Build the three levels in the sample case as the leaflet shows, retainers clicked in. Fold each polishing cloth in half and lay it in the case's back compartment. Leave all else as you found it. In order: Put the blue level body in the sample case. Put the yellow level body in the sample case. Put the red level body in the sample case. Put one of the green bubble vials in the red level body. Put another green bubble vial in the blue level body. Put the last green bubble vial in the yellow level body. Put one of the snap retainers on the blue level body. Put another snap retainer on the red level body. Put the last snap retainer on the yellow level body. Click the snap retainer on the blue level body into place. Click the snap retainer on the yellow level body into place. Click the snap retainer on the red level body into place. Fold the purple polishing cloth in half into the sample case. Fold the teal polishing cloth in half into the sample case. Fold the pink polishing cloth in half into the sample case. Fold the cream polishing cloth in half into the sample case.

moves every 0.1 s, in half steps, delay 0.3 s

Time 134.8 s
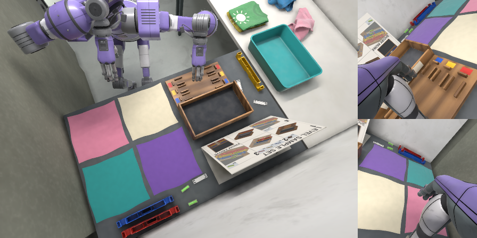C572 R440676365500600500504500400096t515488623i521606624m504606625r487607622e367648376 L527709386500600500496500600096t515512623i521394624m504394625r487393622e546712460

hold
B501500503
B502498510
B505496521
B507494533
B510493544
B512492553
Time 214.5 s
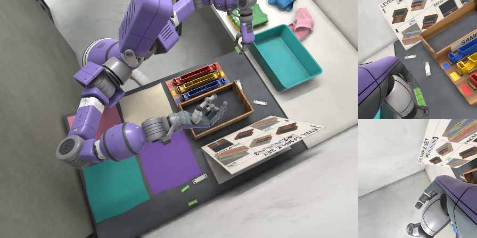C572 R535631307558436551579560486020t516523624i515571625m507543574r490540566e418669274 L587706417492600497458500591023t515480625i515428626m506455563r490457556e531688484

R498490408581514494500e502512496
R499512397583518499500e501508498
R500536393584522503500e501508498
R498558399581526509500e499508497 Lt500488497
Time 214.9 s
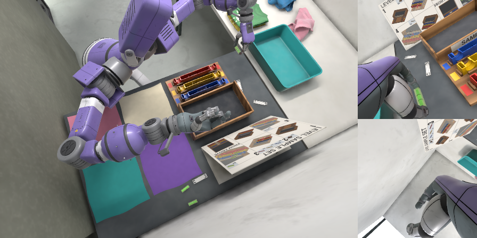C572 R533622288550414499585549517020t516523624i515571625m507543574r490540566e418671273 L587706417492600497458500591023t515480625i515428626m506455563r490457556e531688484

R495580406579528514500e499508497
R492596418574528521500e503506499
R489608434568526525500e503506499
R485614450564524529500e501508498
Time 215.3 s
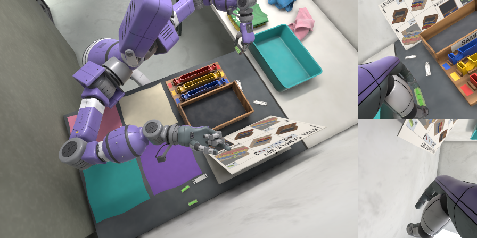C572 R533634265549433444587540528020t516523624i515571625m507543574r490540566e418673273 L587706417492600497458500591023t515480624i515428626m506455563r490457556e531688484

R479612467558522532500
R475610483554520532500
R472602494549516532500
R471588503542514529500
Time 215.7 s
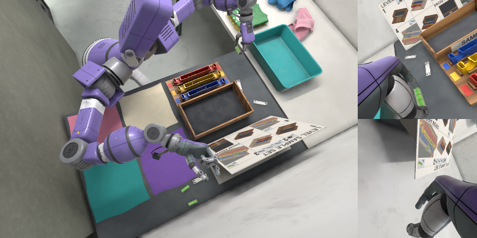C572 R529659253545475414584544531020t516523624i516571625m507543574r490540566e418674272 L587706417492600497458500591023t515480624i515428626m506455563r490457556e531688484

R471576507534512528500
R476562511529508523500
R480548511523504518500
R485532509514504513500
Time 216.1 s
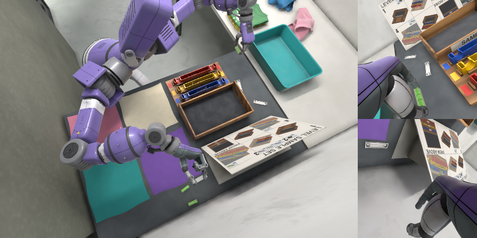C572 R524677252538508408579550537020t516523624i516571625m507543574r490540566e418674272 L587706417492600497458500591023t515480624i515428626m506455563r490457556e531688484

R491518505509502508500
hold
R500500500
hold
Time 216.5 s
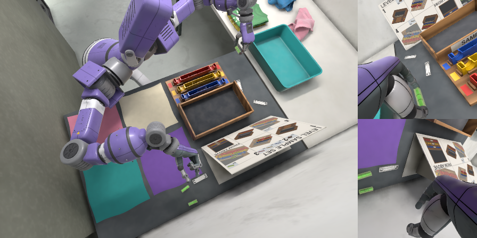C572 R520687255533525409574554541020t516523624i515571625m507543574r490540566e418675272 L587706417492600497458500591023t515480624i515428626m506455563r490457556e531688484

hold
R501502498504502500500t499493500i499507500 L493500497500506500500
R499504497513502501500t499490500i499510500 L483500493500514500500
R498508495521504502500 L473502486500522500500
R499510493527504503500 L464502482500528500500
R499514493532506503500 L457504477500532500500t501489498i501513497
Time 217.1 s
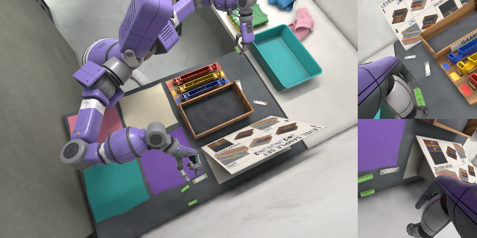C572 R520688254532528410574553542024t515520624i515575625m506543574r490540566e418675272 L586706417492600497460500592023t515480624i515428626m506455563r490457556e531688484

R498514490534506502500 L454504476499536502500
R498514490536506502500 L452504475499538502500
R498514490538506503500 L453502478499538502500
R498516490538506503500 L453502478500538500500
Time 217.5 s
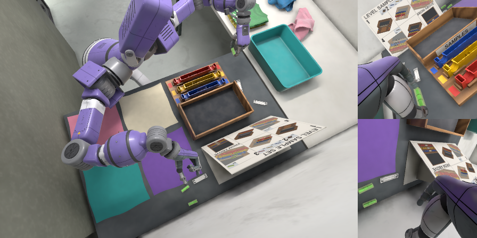C572 R519690253529543415574546549034t514513624i514581625m506543574r490540566e419675272 L580706414492600498476500597023t515480624i515428626m506455563r490457556e531688484

R497516488536508502500 L452502475500540500500
R497516488536508502500 L452504475499538502500
R498514488536506502500 L453504478499538502500
R498516488536506502500 L453504478499538502500
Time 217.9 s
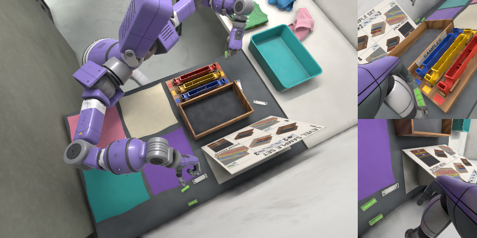C572 R518694252524565428576533556035t514513624i514581625m506543574r490540566e421676272 L570707409491600500504500600023t515480624i515428625m506455563r490457556e533687483

R498516488536506502500 L452502475500538500500
R497516488538506503500 L452504475500538500500
R497518488535506504500 L453504478499538502500
R497524486535506504500 L453504478499538502500
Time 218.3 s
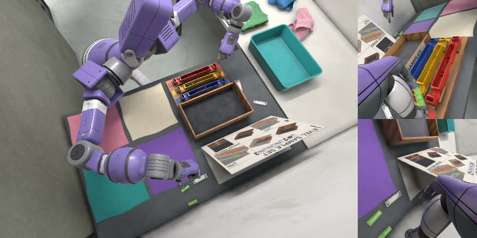C572 R518698250520584449578518559035t514513624i514581625m506543574r490540566e425678272 L559708403492600503534500594023t515480624i515428625m506455563r490457556e535684480

R497534481534506506500 L453504478500538500500
R498556475531504509500 L456506477500538500500
R499574471526504511500 L459506478499538502500
R500576474521502511500e540518502 L459508478499538502500
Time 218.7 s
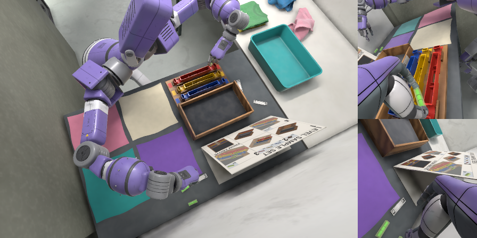C572 R517703248515595472581504559035t514513624i514581625m506543574r490540566e429680272 L549709399493600505559500581023t515480624i515428625m506455563r490457556e538680476

R499562478515500511500 L459508478500538500500
R498542484509500508500 L459508480500538500500
R500528489505500504500 L462510482499534502500e519488467
L466514483499528502500e517494470
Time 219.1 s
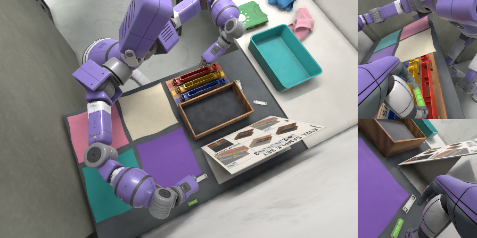C572 R516717244508599489582500558035t514513624i514581625m506543574r490540566e437684272 L540710394494600507578501562023t515480624i515428625m506455563r490457556e542676470

R501504498 L473520486500522500500e513498480
L483522493
R500502500 L491522496
L496514498
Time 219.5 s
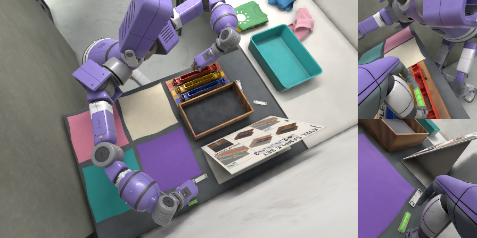C572 R516722242505600493581500558035t514513624i514581625m506543574r490540566e440685273 L533712390495600508590501543023t515480624i515428625m506455563r490457556e545674464

hold
hold
hold
L502504501
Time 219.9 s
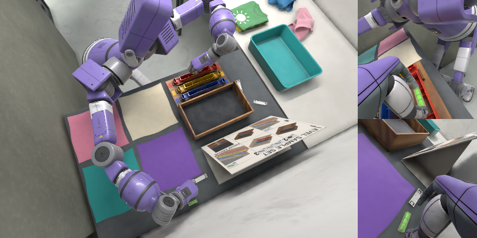C572 R516722242505600492581500558035t514513624i514581625m506543574r490540566e440686273 L531716390496600508592501540023t515480624i515428625m506455563r490457556e545674464

L500508500
L499512502500498500500
L497516501498496499500
L499520502
L499522502500498500500
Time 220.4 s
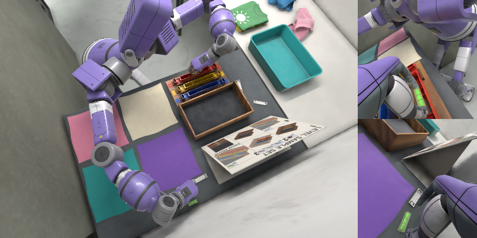C572 R516722242505600492581500558035t514513624i514581625m506543574r490540566e440686273 L531717390496600508592501540023t515480624i515428625m506455563r490457556e545675464

L500520500
L500514500
L500510500
L500508500
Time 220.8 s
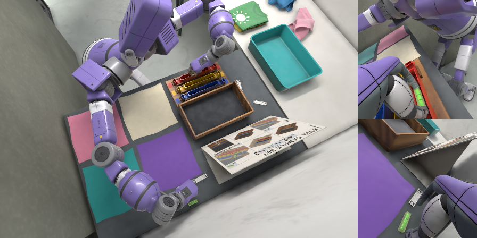C572 R516722242505600492581500558035t514513624i514581625m506543574r490540566e440686273 L531721390496600507591501542023t515480624i515428625m506455563r490457556e545676465

hold
hold
L500500500
hold
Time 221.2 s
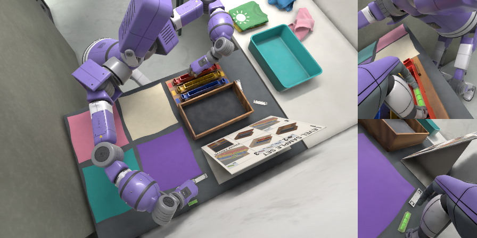C572 R516722242505600492581500558035t514513624i514581625m506543574r490540566e440686273 L531723390496600508591501542023t515480624i515428625m506455563r490457556e545677465

hold
L500502500
hold
L500504500
L500504500
L500504500
L500502500
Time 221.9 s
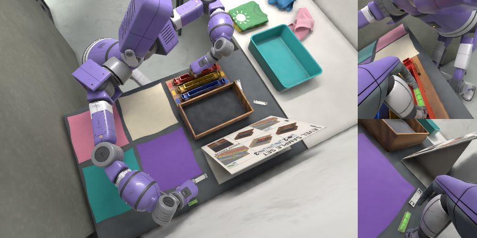C572 R516722242505600492581500558035t514513624i514581625m506543574r490540566e440686273 L531724390496600508591501542023t515480624i515428625m506455563r490457556e545677465

L500502500
hold
hold
hold
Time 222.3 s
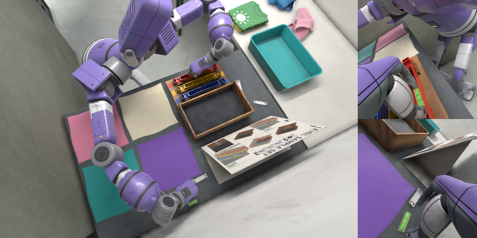C572 R516722242505600492581500558035t514513624i514581625m506543574r490540566e440686273 L531724390496600508591501542024t515481624i515428625m506455563r490457556e545677465

Lt500494499i501506499
Lt500499500i500501500
Lt500501500i500499500
Lt500502500i500498500
Lt500502500i500498500
hold
Lt500502500i500499500
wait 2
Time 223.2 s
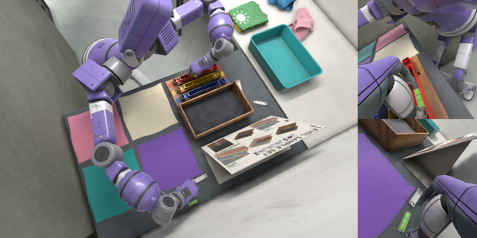C572 R516722242505600492581500558035t514513624i514581625m506543574r490540566e440686273 L531725390496600508591501542027t515482624i515425625m506455563r490457556e545677465

R500504500 L500496500t500502500
R500510500 L500492500t500503500
R498516499 L500486500
R498520499 L500482500t500499500i500499500m500501503r500501502
R498524499 L500478500m500501506r500502506
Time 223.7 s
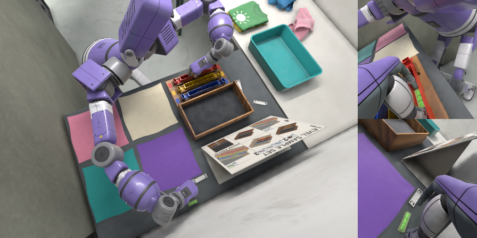C572 R516723242505600492581500558035t514513624i514581625m506543574r490540566e440686273 L531724390496600508591501542028t515483624i515425625m506455563r490457556e545677465

R500526500 L500476500r500503507
R499526502 L500476500m500500506r500502506
R500520500 L500478500m500500506r500501505
R500514500 L500480500m500500505r500500503
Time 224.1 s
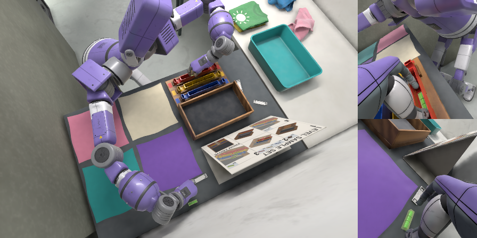C572 R516727242505600492582500558035t514513624i514581625m506543574r490540566e439688273 L531720390496600507591501542028t515483624i515424625m506456567r490459559e545676465

R500510500 L500484500
L500492500
R500502500 L500498500m500500501r500500501
hold
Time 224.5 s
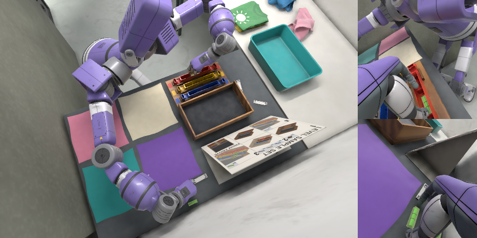C572 R516731242505600492581500558035t514513624i514581625m506543574r490540566e438690272 L531716390496600507591501542028t515483624i515424625m506457573r490460565e545674465

hold
Rt501506500i501495500
L500500500
Ri500495500
Rt500504500i500495500
hold
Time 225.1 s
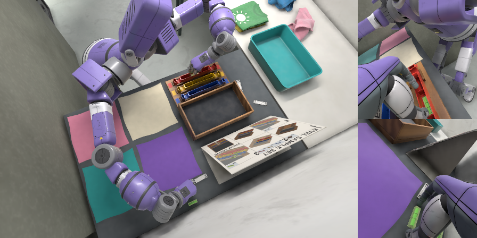C572 R516731242505600492582500558034t515513624i515581625m506543574r490540566e438690272 L531715390496600507591501542028t515483624i515424625m506457574r490460566e545674465

Rt500503500i500496500
Rt500501500i500499500
Rt500505500i500496500m500500499r500500499
Rt500509499i501491499m500500497r500500497
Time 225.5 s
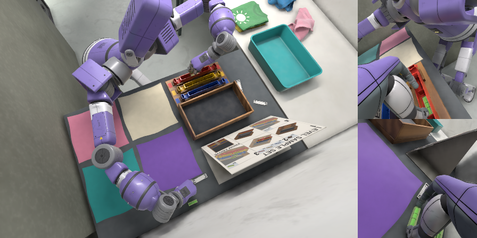C572 R516731242505600492581500558025t515519624i515574625m506543574r490540566e438690272 L531715390496600508591501542028t515483624i515424625m506457574r490460566e545674465

Rt500511498i501490498
Rt501512498i502488498m500500497r500500497
Ri501488498m500500497r500500497
Rm500500497
Rm500500497r500500497
hold
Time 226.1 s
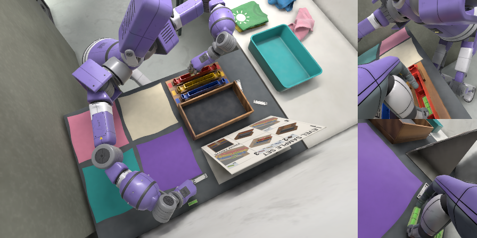C572 R516731242505600492581500558022t515521624i515573625m507544570r490540563e438690272 L531715390496600508591501542028t515483624i515424625m506457574r490460566e545674465

R500490500t501512498m500500497r500501497 L506496502500496500500t500506500i500494500
R499474502 L515490504500490500500t500511500i500488500
R498454514 L531480509499484497500t500516500i500484500
R495442533500502500500m500501498r500501498 L545472513499476497500t500515500i500485500
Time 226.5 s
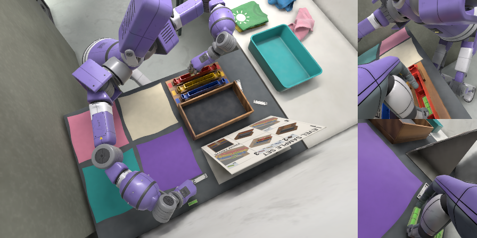C572 R516731242505600492581500558023t515521624i515573625m507544567r490540559e438690272 L531715390496600508591501542028t515483624i515424625m506457574r490460566e545674465

R489438556500504500500 L554472512499470497500
R487442577500506500500 L561482509499466497500
R485444591502508501500m500501499r500502499e443476495 L568490503499464497500
R486448594502510501500 L570496500499462497500
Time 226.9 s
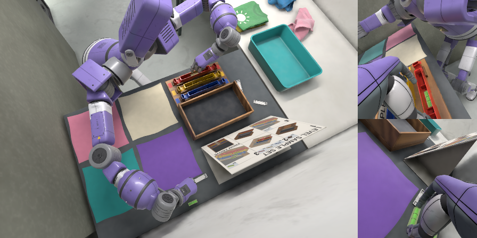C572 R515722246505600492582500557023t515521624i515573625m507544564r490542557e433686272 L538711392496600506584500554053t515500624i515406626m506457574r490460566e543675468

R489454596502508501500 L571498498499462497500
R496462601500508500500 L571500496499462497500
R505470605500506500500 L572500494500462496500
R513484606502506501500e504482502 L570500495500464496500
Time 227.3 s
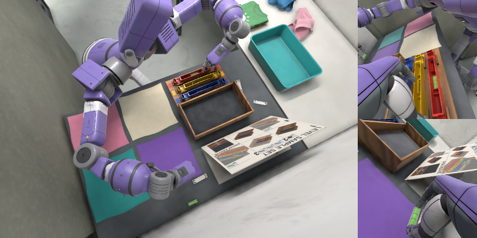C572 R512710265504600491585501552023t515521624i515573625m507545563r490543555e423682271 L552709392496600505567500574058t515503624i515404625m506457574r490460566e542676470

R521492607503506499500e516480503 L570500495499462497500e504506495
R523496608503506499500e526478505 L571500496499462497500
R523496608502506501500 L571500496499462497500
R523494608500506500500 L571500496498462495500
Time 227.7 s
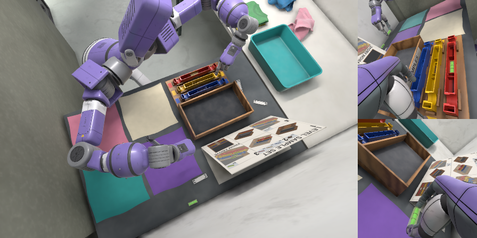C572 R514705286504600491588501548023t515521624i515573625m507545563r490544555e423678272 L566708391496600503545499589058t515503624i515404625m506457574r490460566e542675469

R522496610 L569508492498462495500
R523496608500504500500 L565514485500462496500
R527498605502506501500e563468521 L555530469499464497500
R532504603e567464527 L545550452499466497500
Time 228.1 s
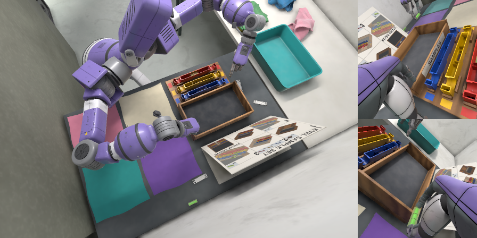C572 R519704309503600491590501544023t515521624i515573625m507545563r490544555e432674273 L581709390498600501519499598058t515503624i515404625m506457574r490460566e544675467

R538508604 L533560449499472497500
R540512600 L521558457499480497500
R541512598501500498500 L511546470499490497500
R542512601 L503534482
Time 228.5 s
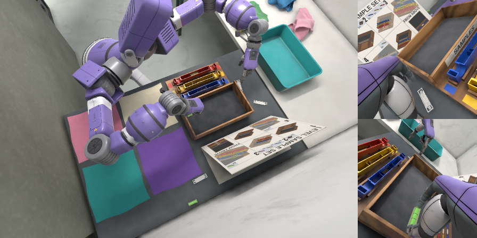C572 R524704330503600491591501542023t515521624i515573625m507545563r490544555e446667279 L592716383499600501494499600058t515503624i515404625m506457574r490460566e547674461

R541514598e580482558 L501520492
R540518595e573482562
R534524578 L500502500
R529534558
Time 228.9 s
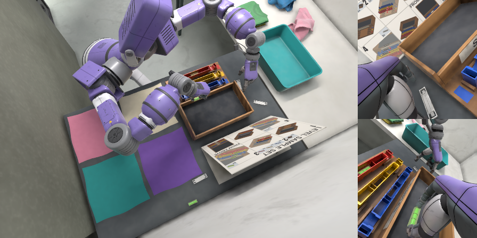C572 R532706348503600491591501542023t515521624i515573625m507545563r490544555e459665286 L594724378499600500487500599057t515503624i515404625m506457574r490460566e548675459

R522536535
R512528518
R505518509
hold
